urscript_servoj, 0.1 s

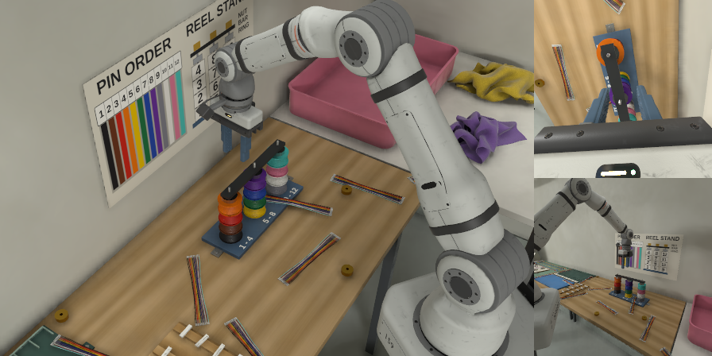R joints 68 37 89 2 54 -99, 292 -544 1008, 3 2 -100, 50 -87 0, 40. Torso joints 549. Base. Camera 627 495 1896, -27 -70 -66, -93 36 1
servoj([1.1804, 0.6406, 1.5546, 0.0410, 0.9507, -1.7256])
rq_move(161)
set_torso([0.549])
set_base([0.000, 0.000, 0.0000])

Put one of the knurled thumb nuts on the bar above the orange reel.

servoj([1.1037, 0.6569, 1.5296, 0.0937, 0.9569, -1.5600])
set_base([0.000, 0.000, -0.0001])
